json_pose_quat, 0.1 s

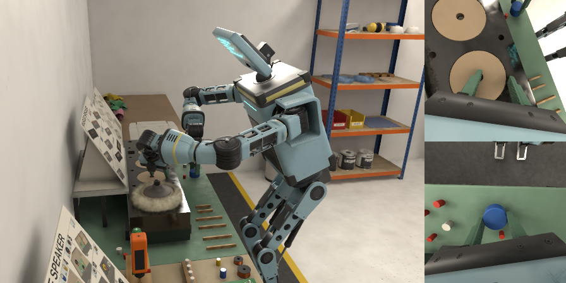R 378 -140 34, 0 -1 -100, -25 97 -1, 49. L 579 121 147, -25 -45 -86, -87 49 -1, 57. Base. Camera 731 1609 835, -23 -91 -34, -97 23 3
{"right": {"position": [0.378, -0.140, 0.034], "rotation": [0.002, 0.128, -0.992, 0.004], "gripper": 0.049}, "left": {"position": [0.579, 0.121, 0.147], "rotation": [0.231, 0.484, -0.833, 0.138], "gripper": 0.057}, "base": [0.000, 0.000, 0.000]}

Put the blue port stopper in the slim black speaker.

{"right": {"position": [0.378, -0.140, 0.045], "rotation": [0.002, 0.132, -0.991, 0.001], "gripper": 0.039}, "left": {"position": [0.580, 0.121, 0.158]}}
